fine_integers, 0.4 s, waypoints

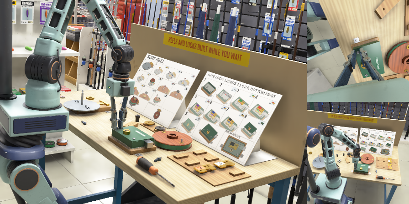R 285 -148 934, 0 0 -100, 100 3 0, 16. Base. Camera -475 -1557 1480, 53 81 -27, 85 -52 9
28490,-14830,93430,-21886,-22537,-43,1648,0,0,0

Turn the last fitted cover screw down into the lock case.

28536,-14767,93421,-21909,-22549,-31,49,-42,36,1
